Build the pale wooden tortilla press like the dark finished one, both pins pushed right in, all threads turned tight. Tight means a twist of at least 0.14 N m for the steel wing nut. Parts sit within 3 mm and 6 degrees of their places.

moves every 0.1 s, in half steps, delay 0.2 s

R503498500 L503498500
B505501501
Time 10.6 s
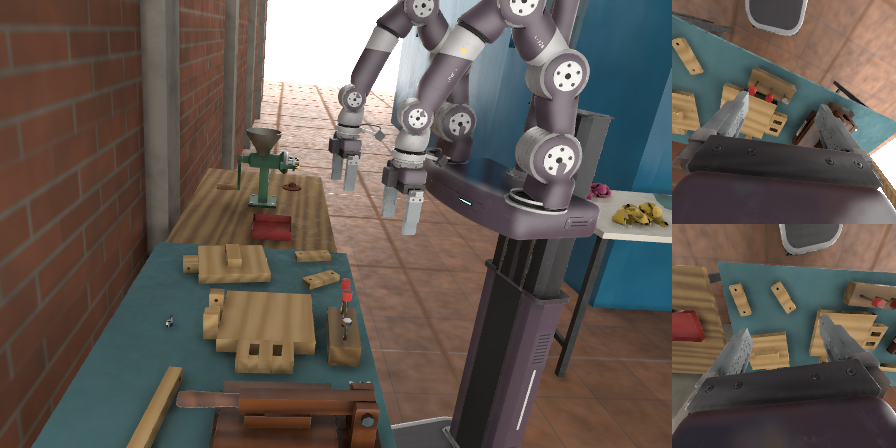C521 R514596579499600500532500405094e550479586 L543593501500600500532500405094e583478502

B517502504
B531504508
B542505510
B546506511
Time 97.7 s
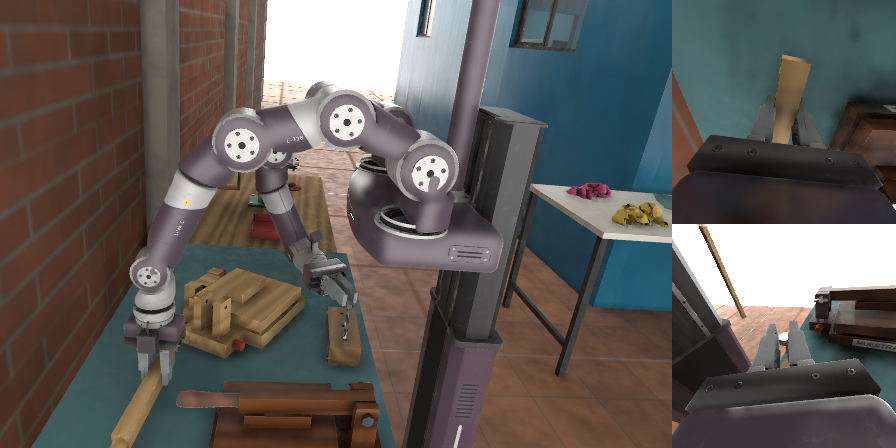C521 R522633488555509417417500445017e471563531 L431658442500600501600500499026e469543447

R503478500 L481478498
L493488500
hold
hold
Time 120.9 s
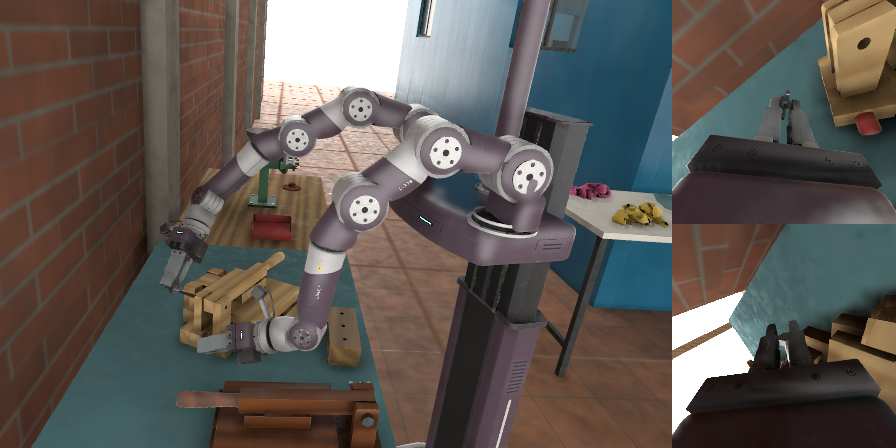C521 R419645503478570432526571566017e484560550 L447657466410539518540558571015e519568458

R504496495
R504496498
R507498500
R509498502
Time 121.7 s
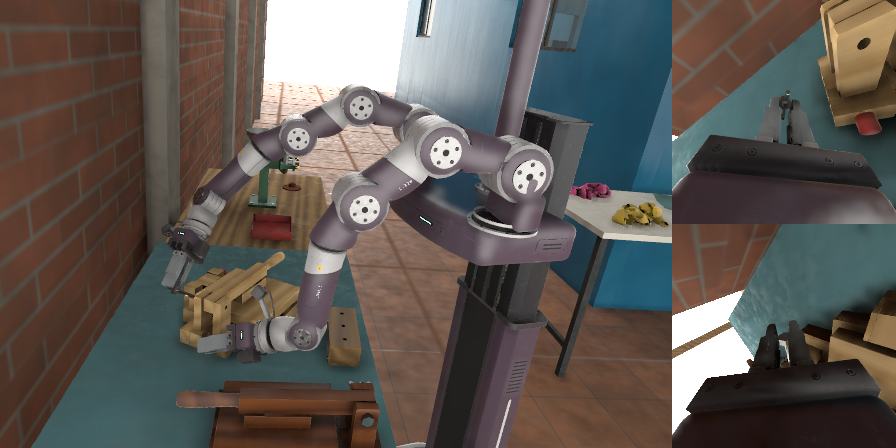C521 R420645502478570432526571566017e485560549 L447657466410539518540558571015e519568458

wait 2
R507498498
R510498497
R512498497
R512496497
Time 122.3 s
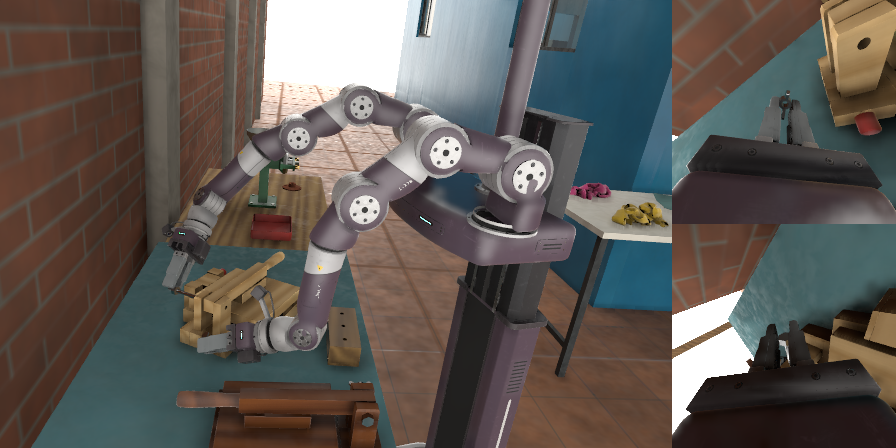C521 R421646502478570432526571566017e485559549 L447657466410539518540558571015e519568458

R512498494
R510498493
R508496496
R507498500
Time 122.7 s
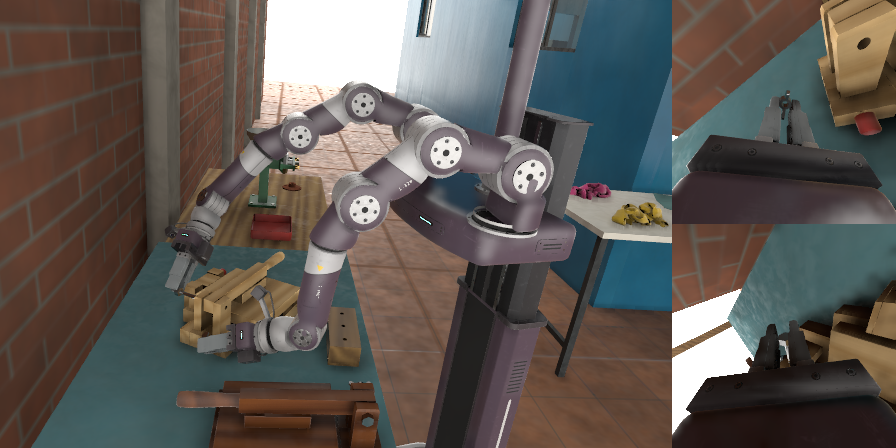C521 R422646500478570432526571566017e485558548 L447657466410539518540558571015e519568458

R507498500
R506496502
R506496499
R504496498
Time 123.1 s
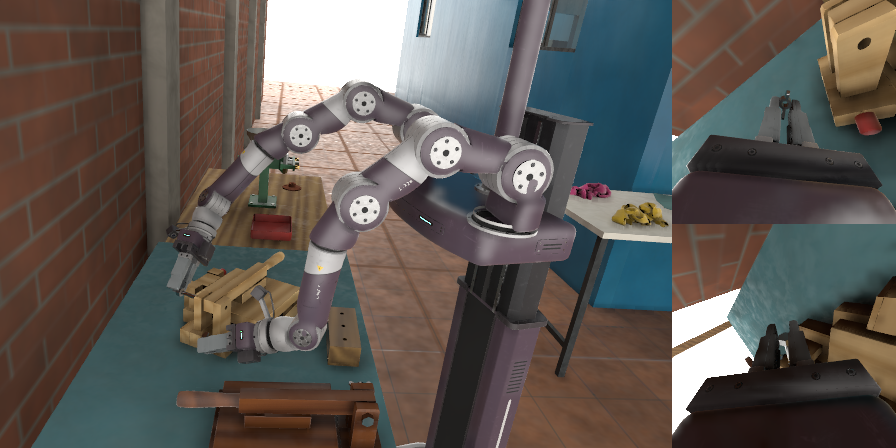C521 R423646501478570432526571566017e486557548 L447657466410539518540558571015e519568458

R504496495
hold
R504498498
R507498500
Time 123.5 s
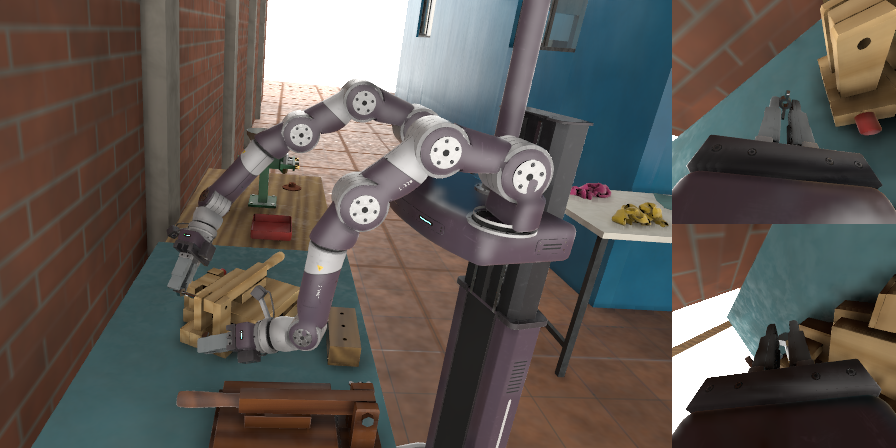C521 R424645500478570432526571566017e486557548 L447657466410539518540558571015e519568458

R507498500
R508498499
Re506506499
hold
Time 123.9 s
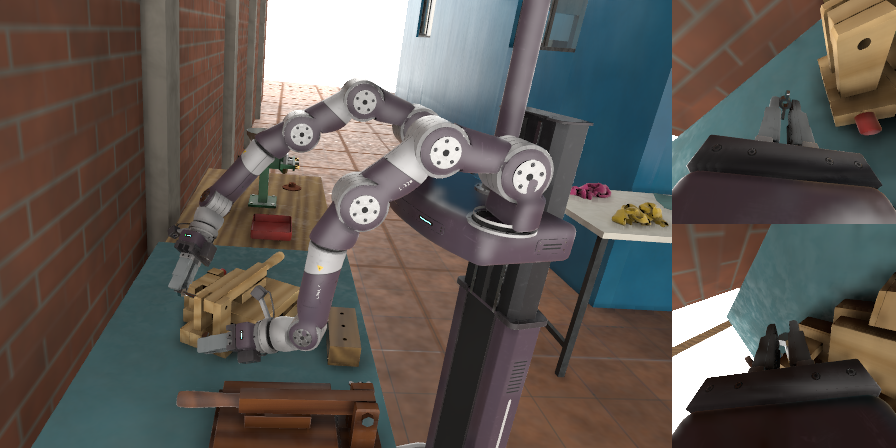C521 R425646500478570432525571566017e486557548 L447657466410539518540558571015e519568458

hold
hold
R504496498
R507498498501500498500
R510498497
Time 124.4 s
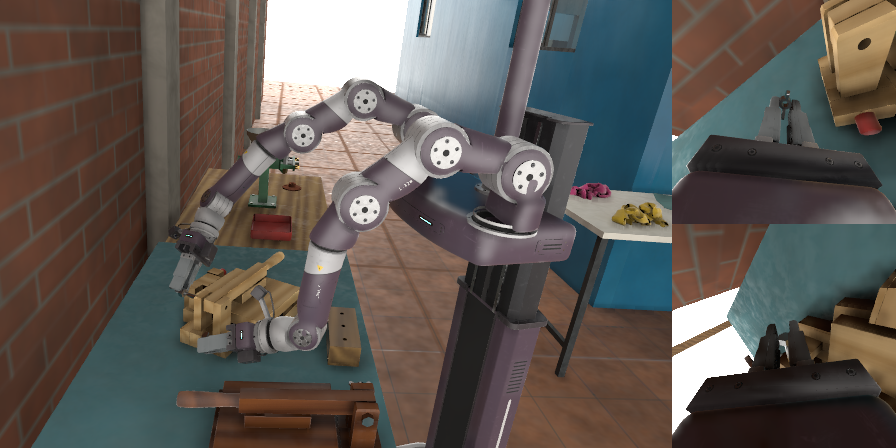C521 R425646500478570432526571566017e487557548 L447657466410539518540558571015e519568458

R511498496
R512498497
R512498497
R511496496
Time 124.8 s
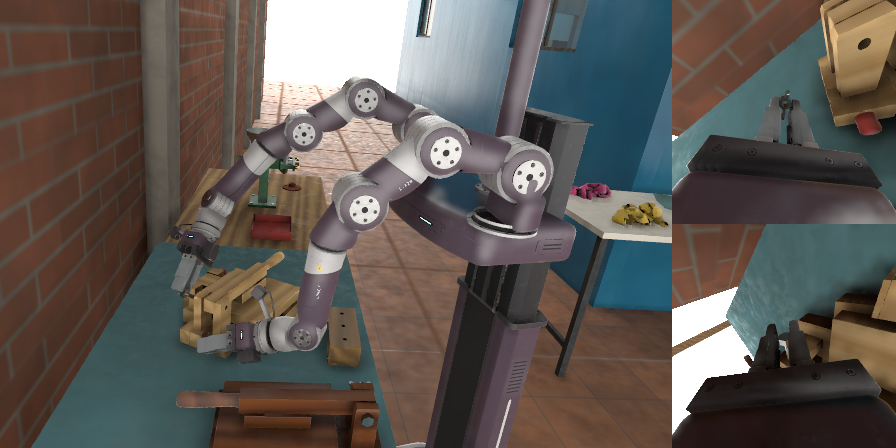C521 R427646499479571433526570566017e488556547 L447657466410539518540558571015e519568458

R511496496
R511498496
R509498494
R509498494
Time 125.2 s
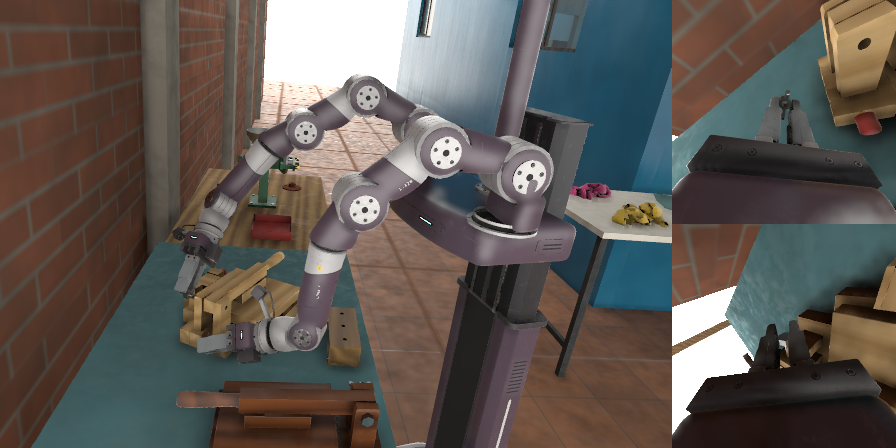C521 R428646498479571433526570566017e488555547 L447657466410539518540558571015e519568458

R508498499
R507498500
R506496502
R506496502
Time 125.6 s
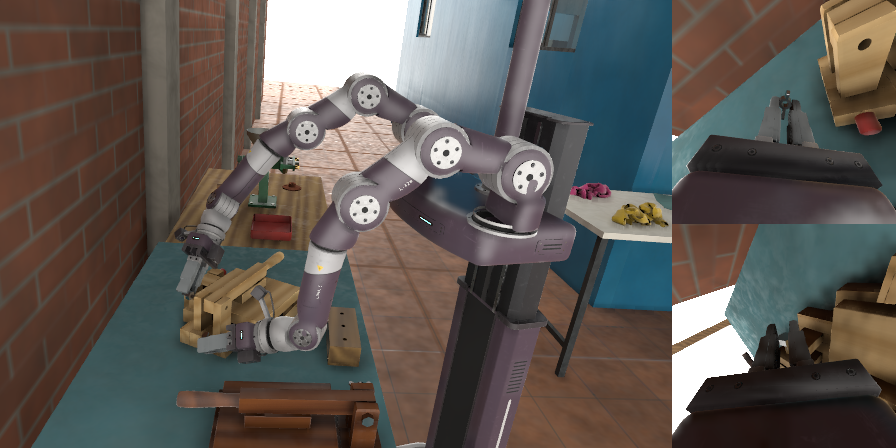C521 R430646498479571433526570566017e489555546 L447657466410539518540558571015e519568458

R506496499
R505496496
R504496495
R504498495498500499500
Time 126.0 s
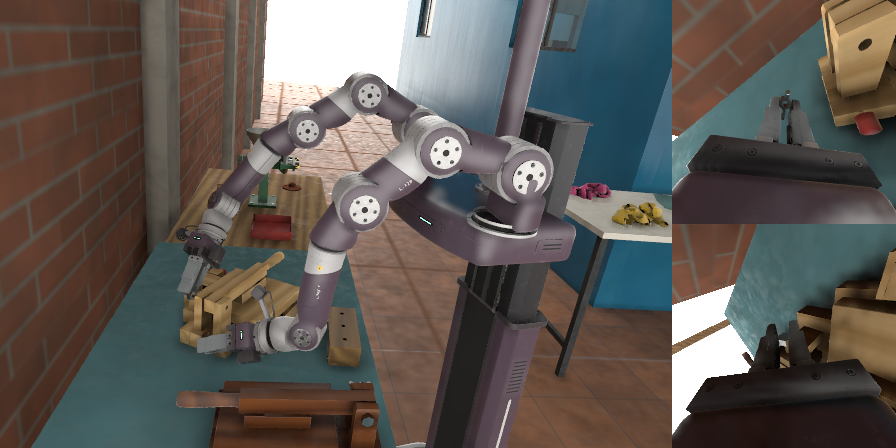C521 R430646497479571433526570566017e489554546 L447657466410539518540558571015e519568458

R506498499
R506498502
R507496500
R507496498
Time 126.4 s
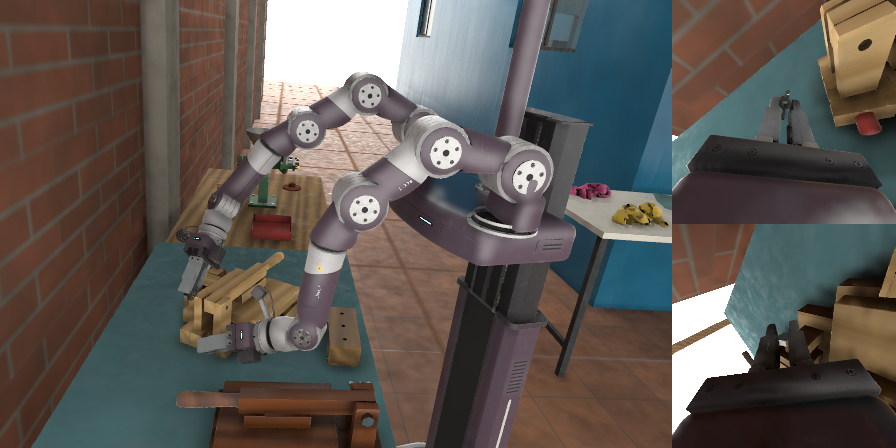C521 R431646497479571432526571566017e489554546 L447657466410539518540558571015e519568458

hold
hold
R504498501 L503486502
R506498499 L505470506503502502500
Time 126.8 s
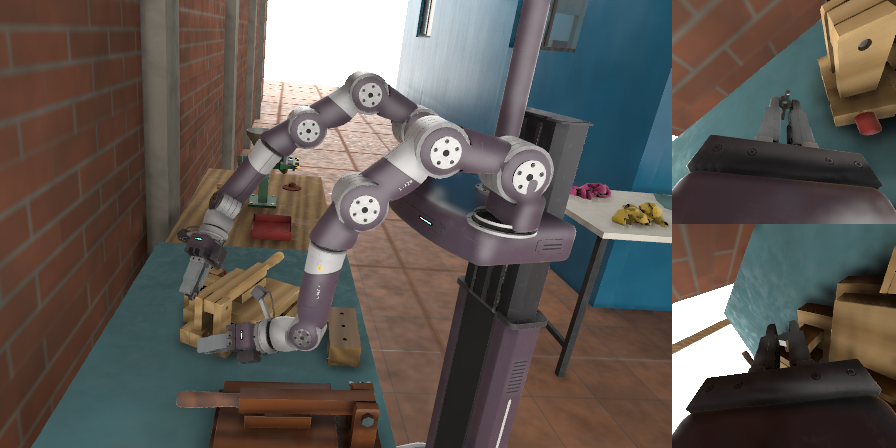C521 R431646497479571432526571566017e489554546 L447657466410539518540558571015e519568458

R508496499 L510446510506504505500
R510496497 L512424514510504507500
R512498497 L516406522514504511500
R514498495 L523402530518506516500
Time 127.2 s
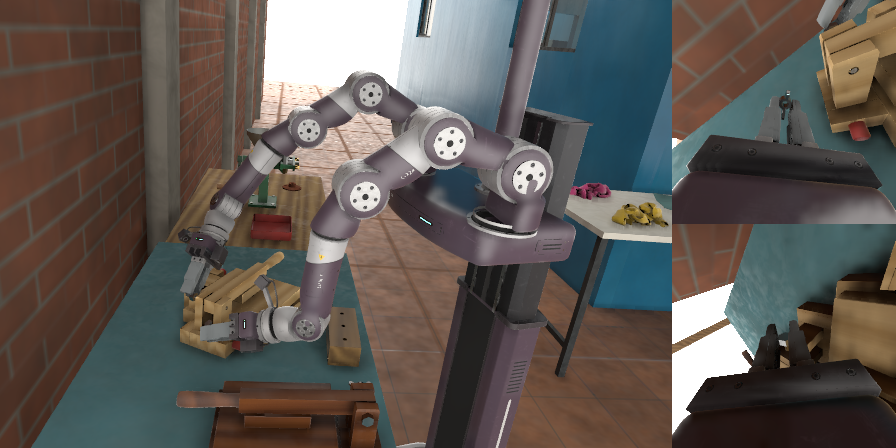C521 R432646496479571432526571566017e490553546 L448646468409536522539556572015e519559458

R512496497 L531422538523508520500
R510498497 L535454546528510523500
R507498498 L535502546528510523500
R506498499 L533544540526508522500
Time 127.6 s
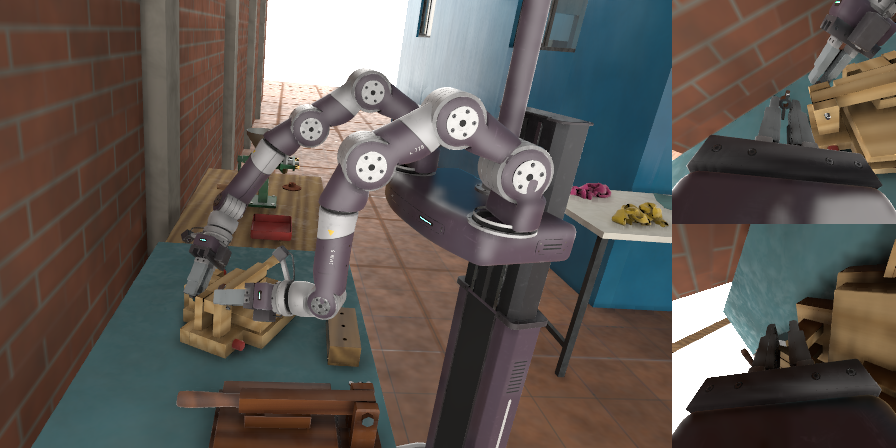C521 R434646496479571432526571566017e491553545 L455630476407519531537549579015e520551459

L527566530521506518500
L522570521514506511500
L518554513508504506500
L512532507
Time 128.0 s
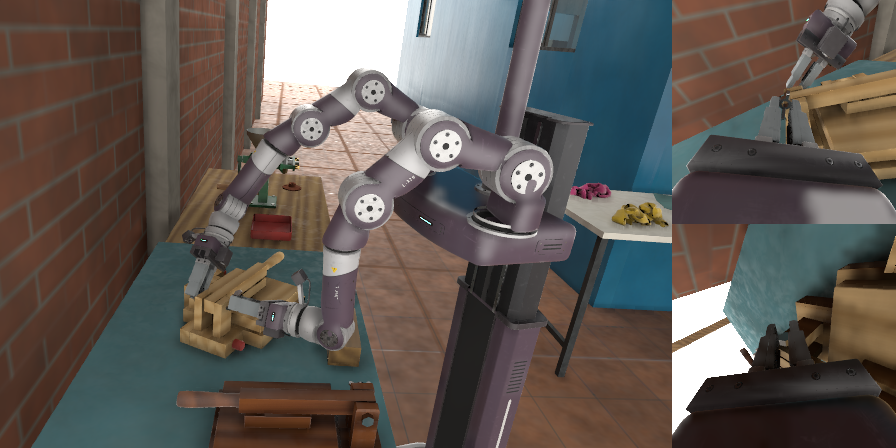C521 R435646496479571432527571566017e491553545 L459641483407503537535541584015e522568461

L505514504502500501500
R503496500502500501500
hold
hold
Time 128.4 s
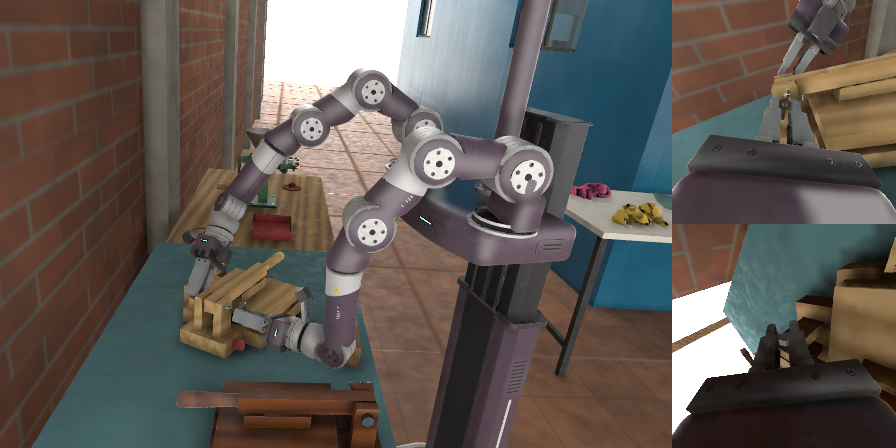C521 R435646496479571433526570566017e491552545 L461647484408500539535540585015e525580462

R503498500
hold
R503498500
L503498500
hold
L500500500
L494502501
L493502502
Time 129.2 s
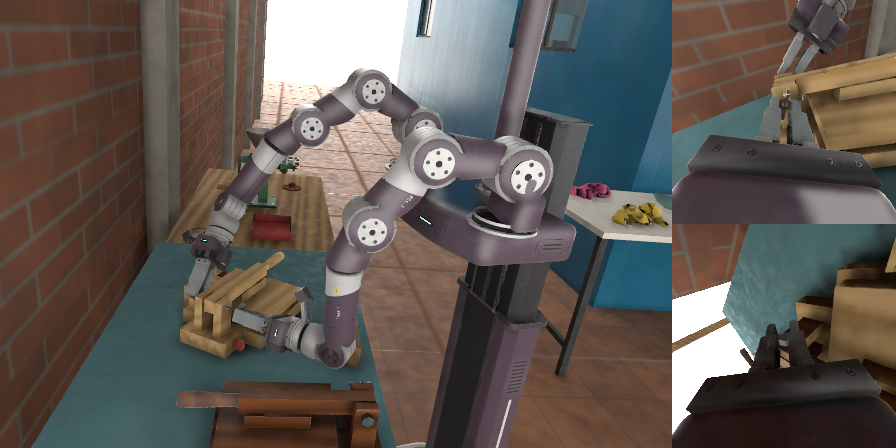C521 R435646495479571433526570566017e491552545 L461647484408500538535540585015e525580462

L493500502
L495500504
L494500505
L492498504
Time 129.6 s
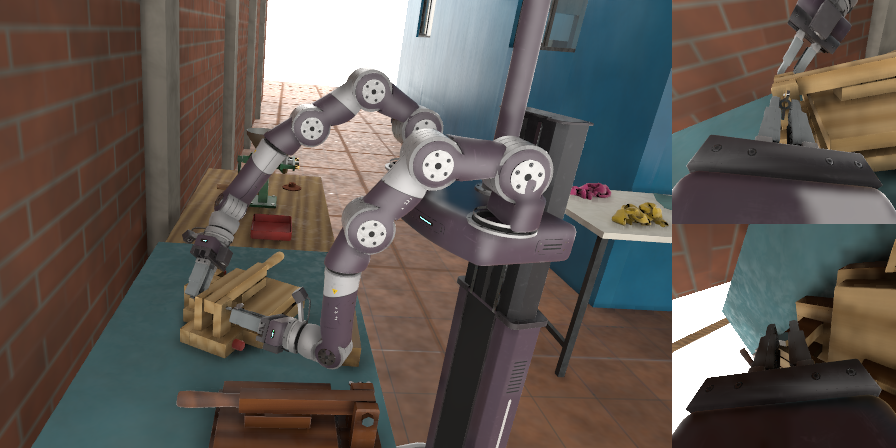C521 R435646495479571433526570566017e491552545 L459648485408500538535540585015e525581463

L492496504
L493498502
L496498502
R503498500500498500500 L496498502
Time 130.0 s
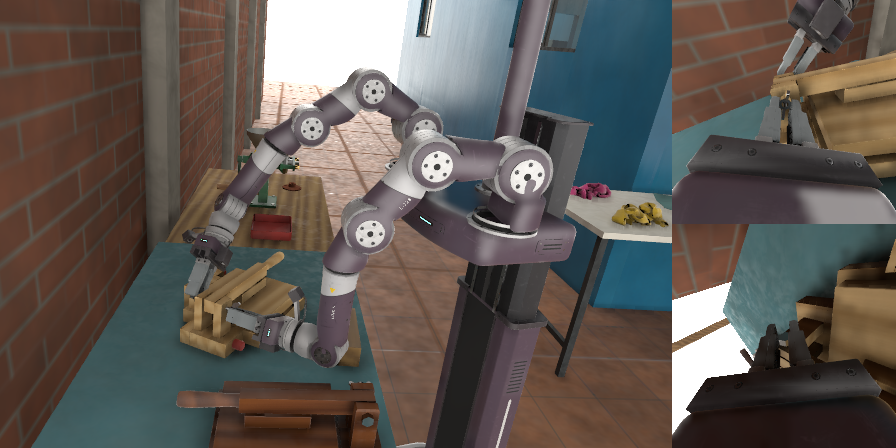C521 R435646495479571433526570566017e491552545 L457648486408500539535540585015e524581464

L496498502
L496498502
L496498502
R503498500 L504498498
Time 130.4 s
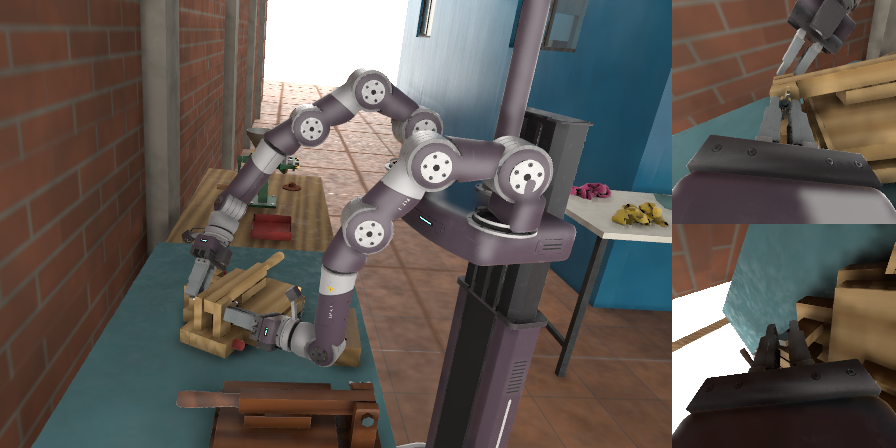C521 R434646496479571433526570566017e491552545 L456648486408500539535540585015e524581464

L504498498
hold
hold
hold
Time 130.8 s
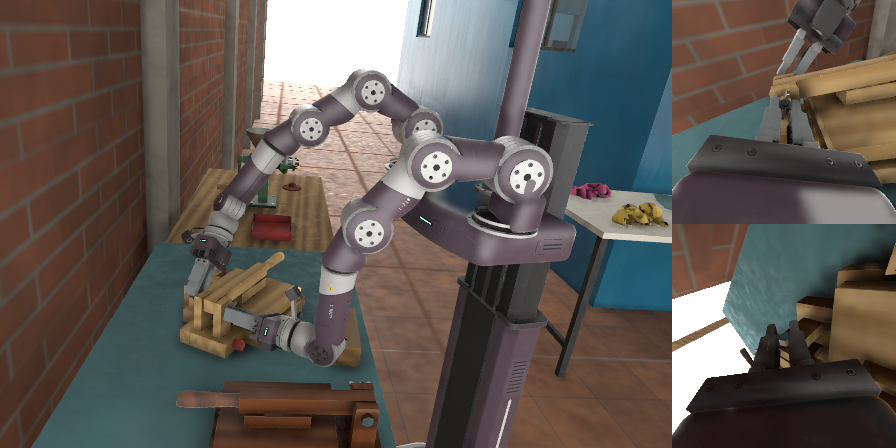C521 R434646496479571433526570566017e491553545 L456648486408500539535540585015e524581464

hold
L499494494455498516500
L496492492411498536500
L498490493396500542500
L499490494395500544500
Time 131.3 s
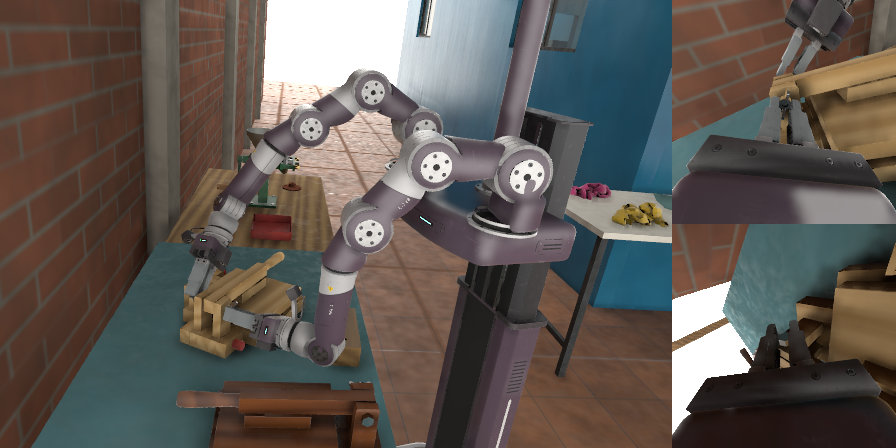C521 R434646495479571433526570566017e491553545 L456648486407501538530562573015e524580464

L500490497395500544500
L501490498395500544500
L500490500396500542500
L502490501396500542500
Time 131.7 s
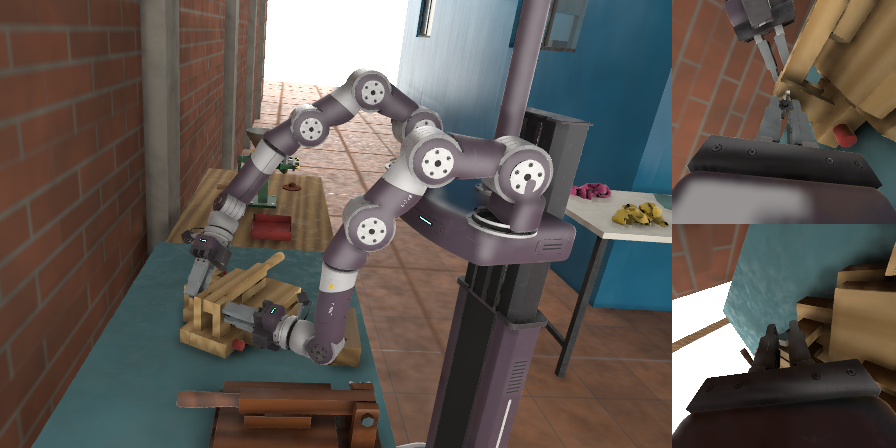C521 R434646496479571433526570566017e491553545 L455646485407500538501600503015e525579464

L502490504393500543500
L504492505393500543500
L504494505396500542500
L502494507396500542500
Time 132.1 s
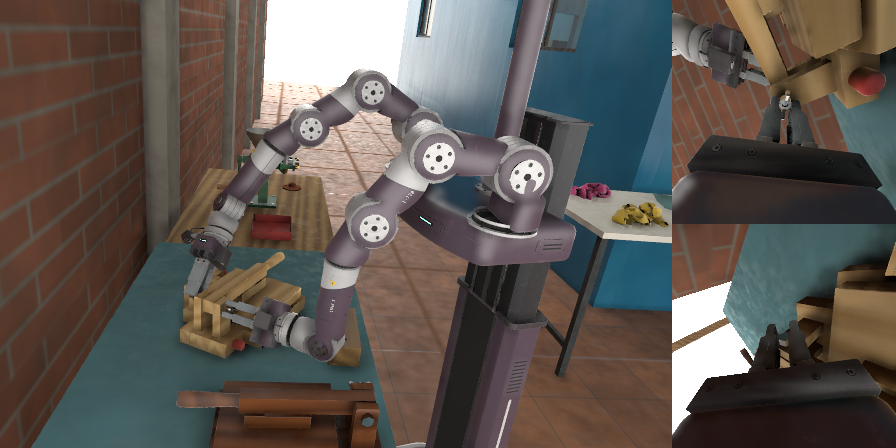C521 R434646496479571433526570566017e491553545 L455645486407500538472567431015e526578464

L504496508393500543500
L504498508396500542500
L504500508395500544500
L504502508393500543500
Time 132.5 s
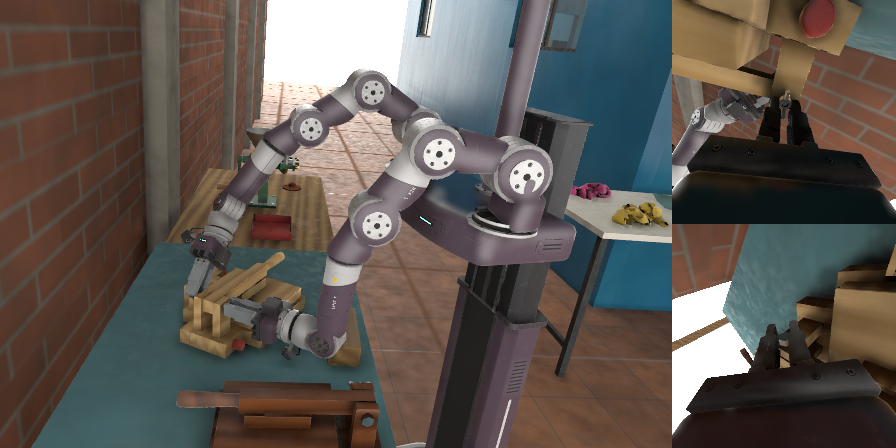C521 R434646496480571433526570566017e491553545 L456644487407500538463487408015e528578466

L504502505394500541500
L502504504396502542500
L502506504396502542500
L503506502395502544500
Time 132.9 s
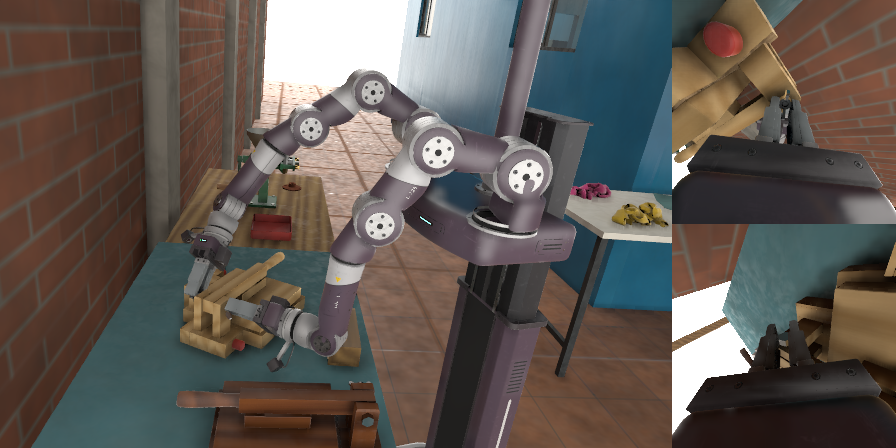C521 R434646496479571433526570566017e491553545 L456645488407501537479416451015e530579467

L502506501393502543500
L501506498393500543500
L500506497396500542500
L500506497396500542500
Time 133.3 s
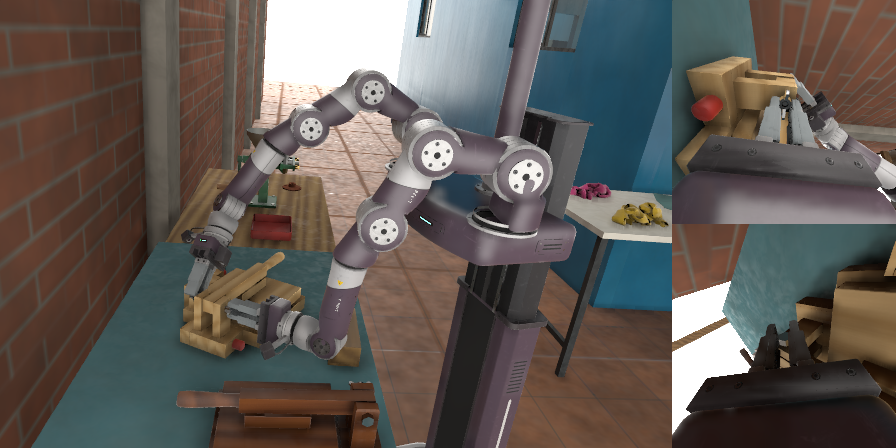C521 R434646496479571433526570566017e491553545 L456646489407500538507402519015e531581467

L499504494394500541500
L499502494401500539500
L501500496440500523500
L501500498480500507500
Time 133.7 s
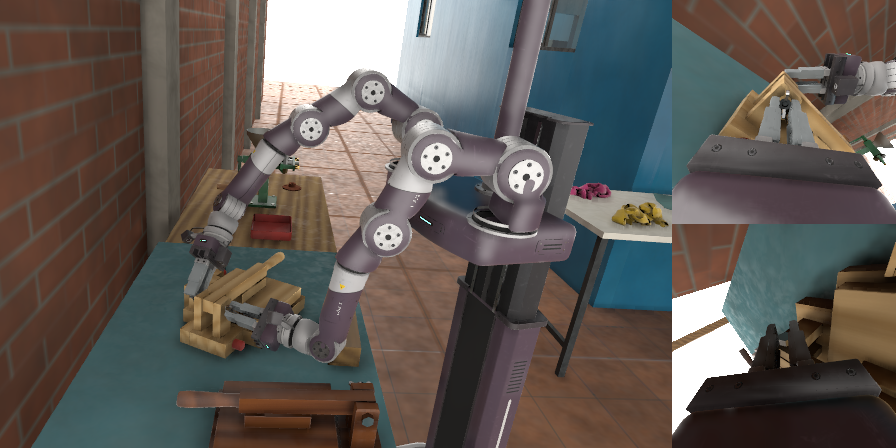C521 R434646496479571433526570566017e491553545 L456648488407500538535461585015e534583467

R503496500
hold
L500498500501500498535
L500498500504500498500
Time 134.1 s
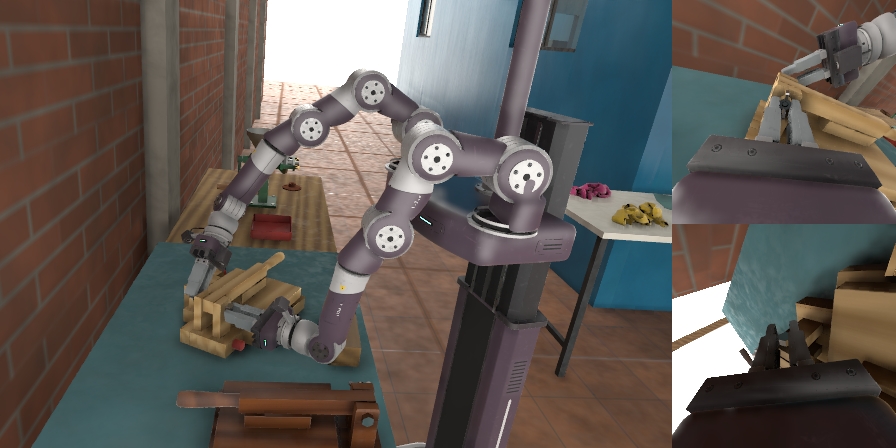C521 R434646496479571433526570566017e491553545 L456648488407500538537479591015e534583466

L502498501516500495500
L505496504553500480500
L506494505588500463500
L506492505602500457500
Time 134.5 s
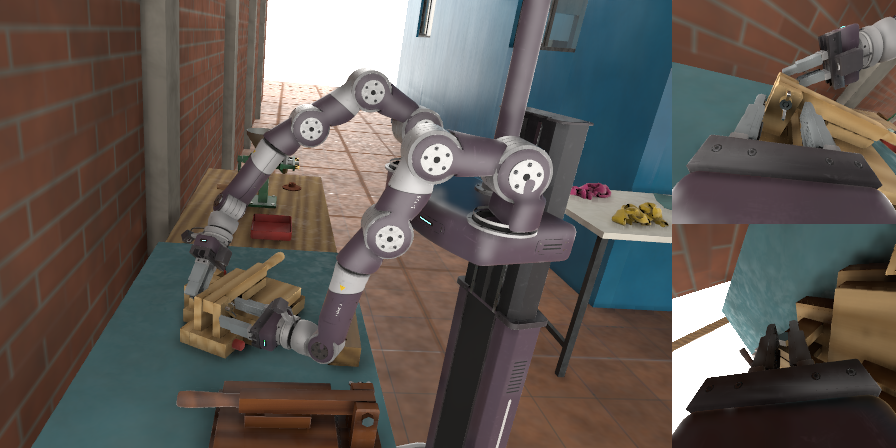C521 R434646496480571433526570566017e491552545 L456648488407500538536467587050e534583467

L505492504607498457500
L503490502607498457500
L503490502605500456500
L503490500608500456500
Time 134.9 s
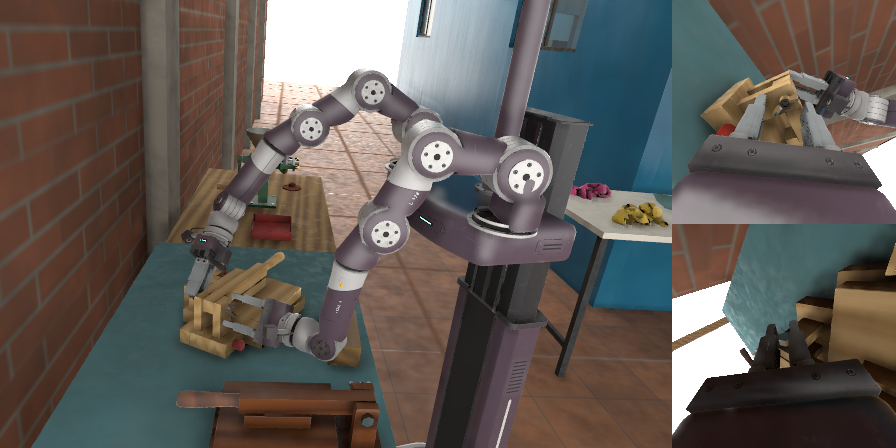C521 R434646496479571433526570566017e491552545 L456647489407500538514407535050e531581467

L502490497608498456500
L501490496607498457500
L501490496607500457500
L502492494607500457500
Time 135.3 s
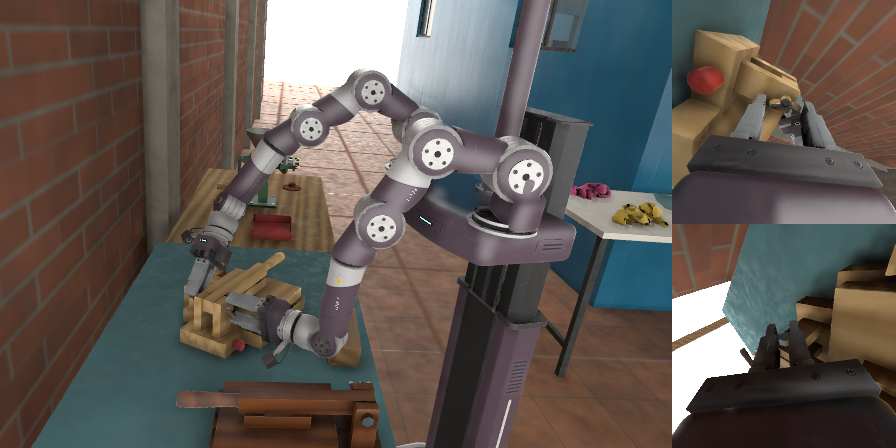C521 R434646496479571433526570566017e491552545 L457645489407501537481412455050e529578467

L499494492607500457500
L499498492607500457500
L500498493605500456500
L500498493606500455500
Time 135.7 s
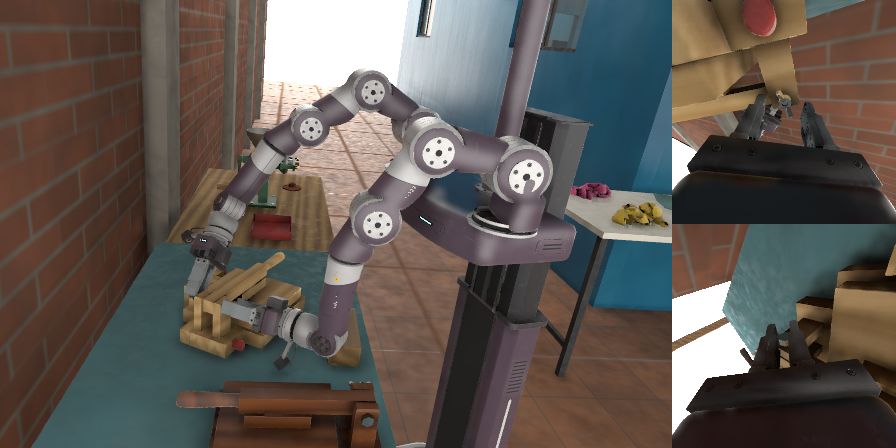C521 R434646496479571433526570566017e491552545 L456644487407500538463482409050e527578466

L500500493607500457500
L500504493607498457500
L502504494607500457500
L501504496607500457500
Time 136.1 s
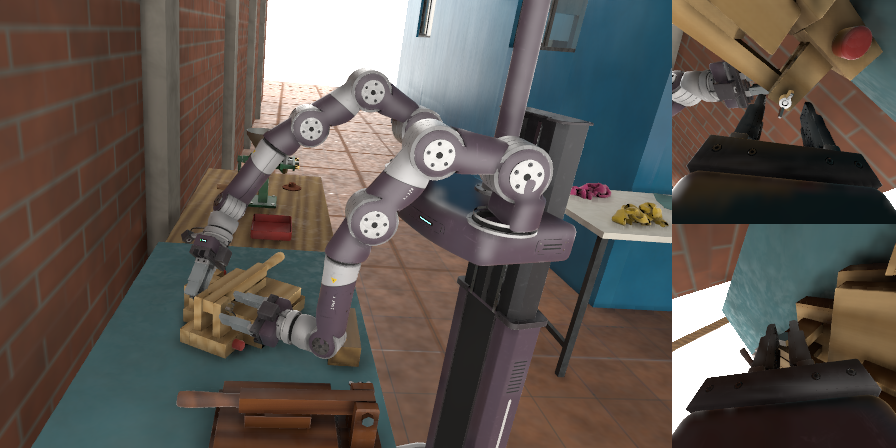C521 R434646496479571433526570566017e491552545 L456644486407501538469556423050e526577464

L502506497605500456500
L504508498607500457500
L504506501607498457500
L505506504606500455500
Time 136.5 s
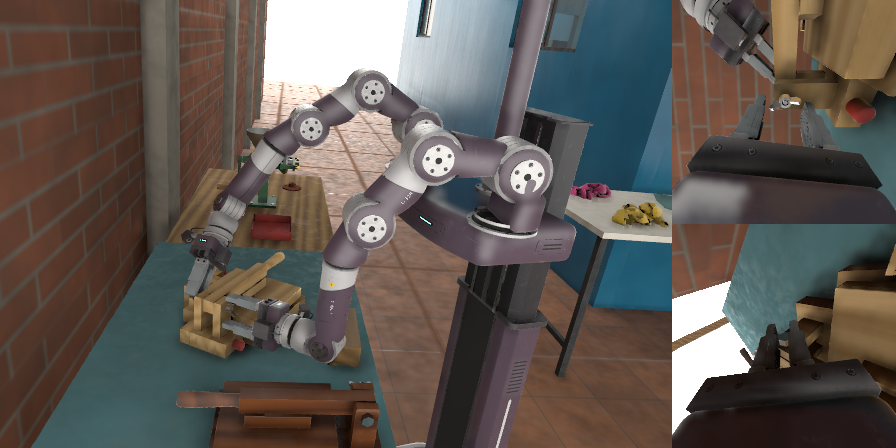C521 R434646496479571433526570566017e491552545 L456646485408500538501600502050e524579463

L504504505600500460500
L503502502561498476500
hold
L503496500503500500500
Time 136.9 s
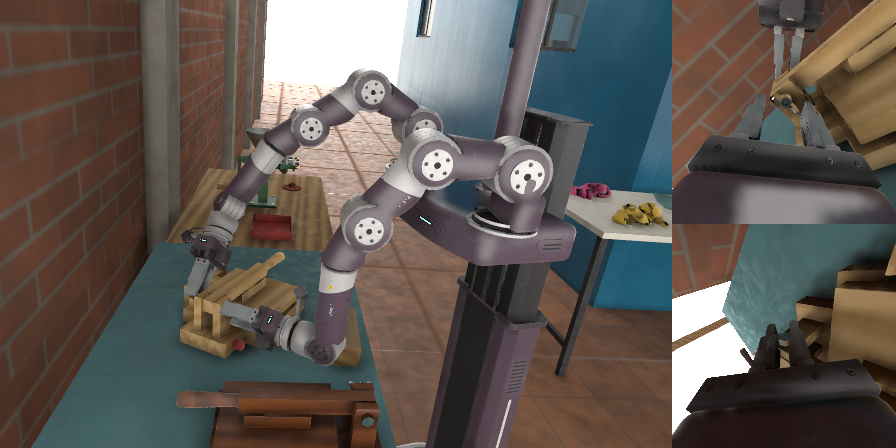C521 R434646496479571433526570566017e491552545 L456648485407501538528567568050e524580464

hold
hold
L501498498499500502462
L501498498492500504500
L501496498457500518500
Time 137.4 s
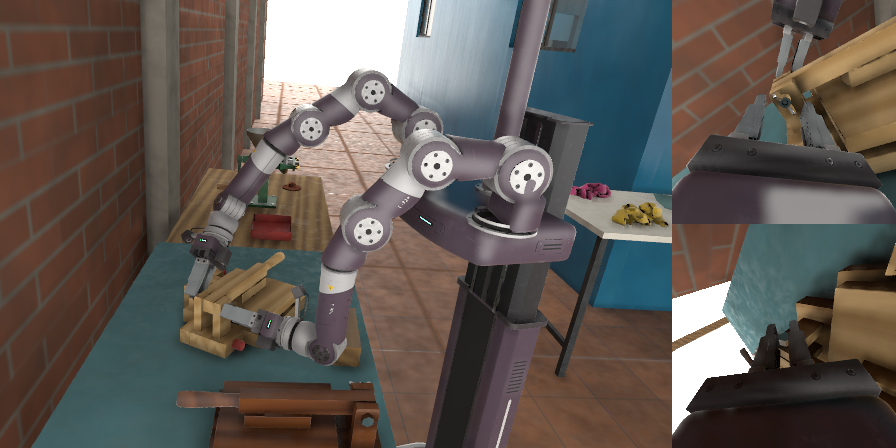C521 R434646496479571433526570566017e491552545 L456648485407500538529564571050e524580464

L500492497420502533500
L501490496406502539500
L502490497402500541500
L503490500399500542500
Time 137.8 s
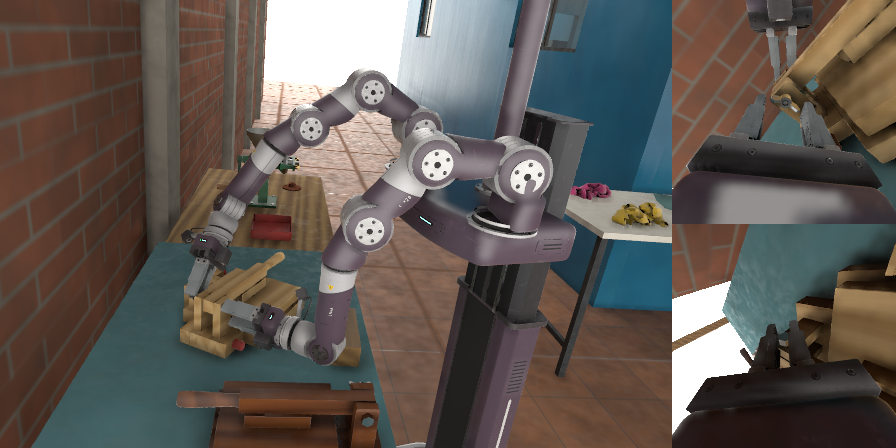C521 R434646496480571433526570566017e491552545 L456647485408500538512595529040e524580463

L502490501402500541500
L503492502403500540500
L505492504401500539500
L504494505400500540500e511496506
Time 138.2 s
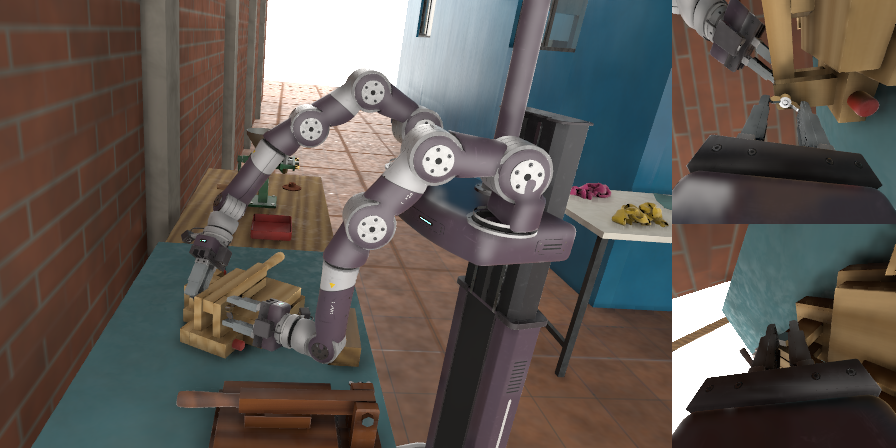C521 R434646495480571433526570566017e491553545 L456645485408499538481587455040e525578464

L504496505400500540500
L505496506400500540500
R503496500500502500500 L505496506400498540500
R503496500 L504498505400498540500
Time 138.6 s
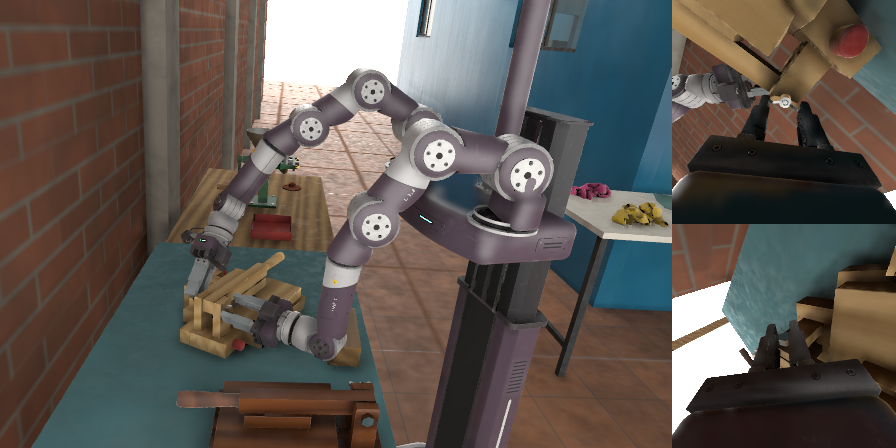C521 R434646495480571433526570566017e491553545 L456644486408500539462524410040e527578465

L504500505402500541500
L504502505400500543500
L504502505400500540500
L504502505400500540500
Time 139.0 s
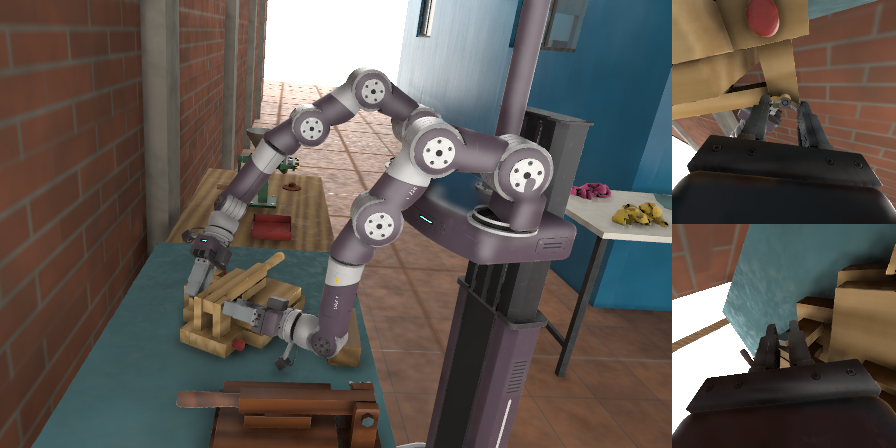C521 R434646495479571433526570566017e491552545 L457644488408500538468445423040e529578466

L505504504402500541500
L503506502402500541500
L502506501400500540500
L501506498400502540500
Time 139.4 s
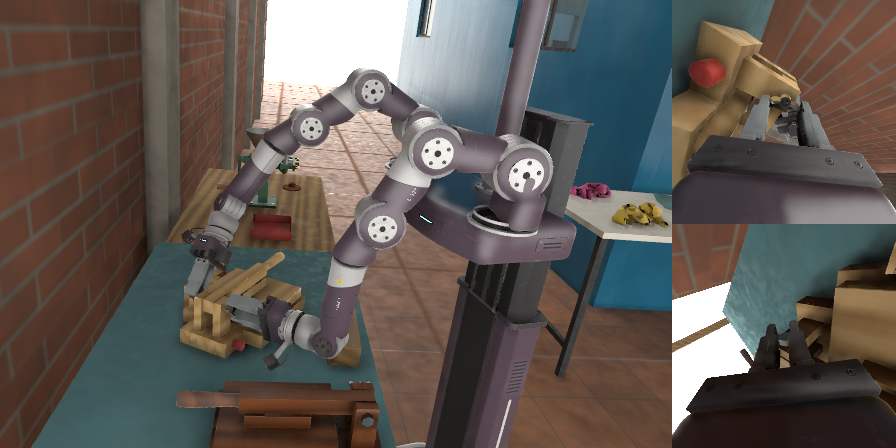C521 R434646495479571433526570566017e491552545 L457646489407500538494401485040e531580467

L501506498400502540500
L501506496400500540500
L501504496400498540500
L499504494400498540500
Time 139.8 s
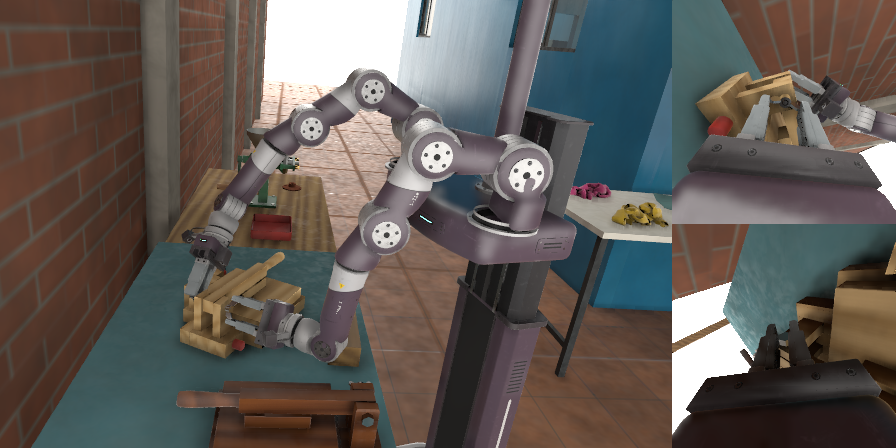C521 R434646495479571433526570566017e491552545 L457647488408500539524421557040e533582466

L499502494408500536500
L501500496443500522500
L501498498481500508500
hold
